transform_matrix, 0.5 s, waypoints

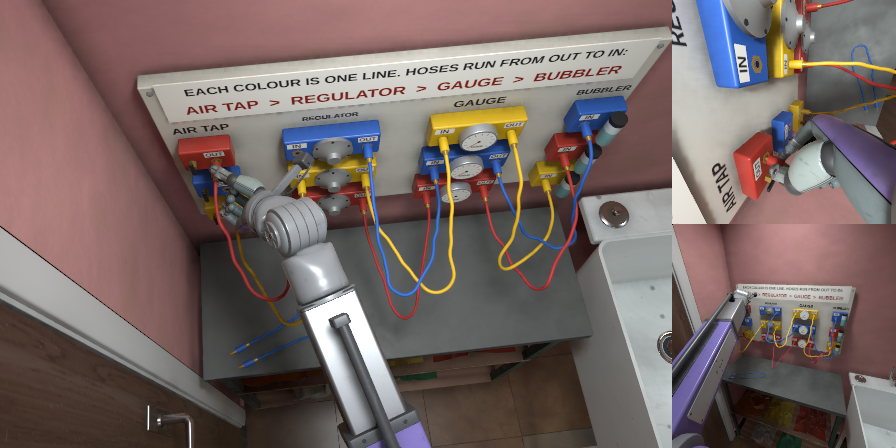R 805 206 440, 76 65 -7, 7 -19 -98, 0, tips 18 39 123, 16 62 122, 7 32 70, -8 28 64, -17 31 56. Base. Camera 327 128 1277, 38 -9 -92, -24 -97 0
matrix: 0.648 0.067 0.759 0.805 -0.739 -0.187 0.647 0.206 0.185 -0.980 -0.071 0.440; gripper: 0.000; thumb: 0.018 0.039 0.123; index: 0.016 0.062 0.122; middle: 0.007 0.032 0.070; ring: -0.008 0.028 0.064; little: -0.017 0.031 0.056
base: 0.000 0.000 0.000

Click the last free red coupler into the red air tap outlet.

matrix: 0.646 0.006 0.763 0.798 -0.750 -0.179 0.637 0.206 0.141 -0.984 -0.111 0.436; thumb: 0.018 0.036 0.123; index: 0.016 0.064 0.122; ring: -0.008 0.028 0.063; little: -0.016 0.031 0.057
